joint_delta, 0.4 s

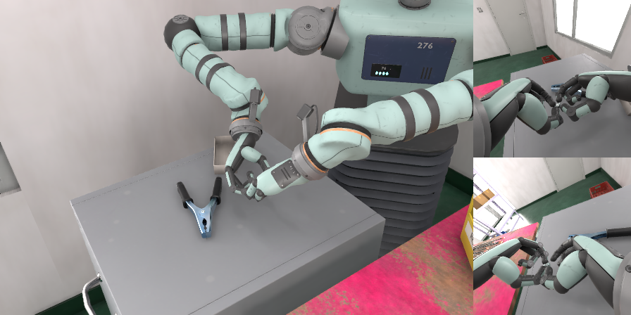R joints 50 92 -44 131 -164 49 -25, 562 -248 81, 55 75 -37, 64 -66 -40, 6, tips 14 26 90, 15 53 91, 5 37 63. L joints 113 8 -87 45 138 -50 35, 567 -245 77, -44 -39 -81, -76 64 11, 0, tips 15 -30 91, 16 -45 92, 4 -34 53. Torso joints 128. Camera 1146 -91 570, -78 -26 -57, -29 96 -5

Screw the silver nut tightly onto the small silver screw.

R502494498495497497495499t500502500i500498500m500500500 L500500500500500500500501t500495498i501505497m500500500
